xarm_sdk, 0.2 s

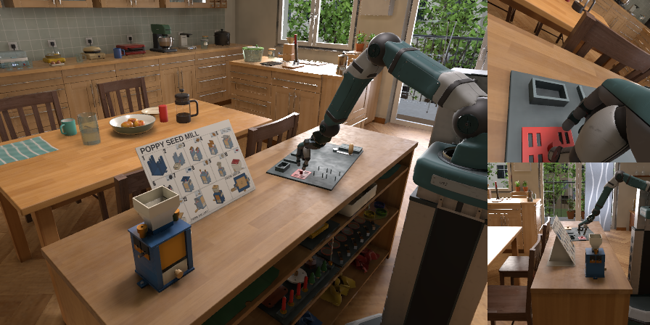R -126 -593 852, 12 -6 -99, -49 -87 0, 15, tips 15 26 124, 15 68 126, 6 44 74. Base. Camera 1051 82 1474, -69 -59 -42, -65 76 1
arm.set_servo_cartesian([-126.2, -593.2, 852.1, -179.9, -7.5, -29.3])
arm.set_gripper_position(128)
arm.move_thumb(14.8, 26.2, 124.1)
arm.move_index(15.2, 67.7, 125.6)
arm.move_middle(6.3, 43.8, 74.2)
base.move(0.0, 0.0, 0.0)

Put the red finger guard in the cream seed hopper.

arm.set_servo_cartesian([-128.2, -591.7, 834.3, -179.9, -7.5, -29.7])
arm.set_gripper_position(133)
arm.move_thumb(14.8, 25.3, 124.4)
arm.move_index(14.7, 67.4, 125.4)
arm.move_middle(6.2, 43.7, 74.2)
base.move(-0.2, 0.0, 0.0)
